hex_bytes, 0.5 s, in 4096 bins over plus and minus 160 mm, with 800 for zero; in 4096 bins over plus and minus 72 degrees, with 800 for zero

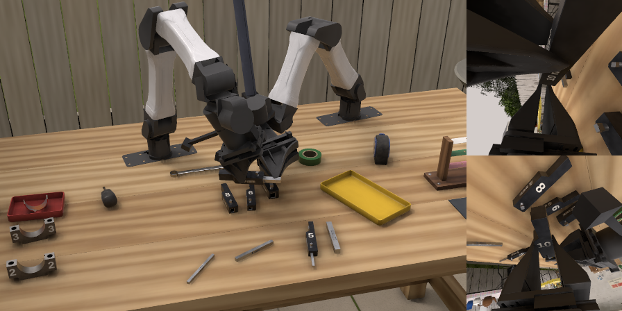R 7 748 1218, 48 87 6, 21 -18 96, 25. L 83 750 1210, 40 11 -91, 10 98 16, 9. Camera 840, -1 50 87, 100 2 0

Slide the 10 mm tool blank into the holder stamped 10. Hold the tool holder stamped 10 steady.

7F68037F77FD7FB800CF18277FB7DF8038107FC93C
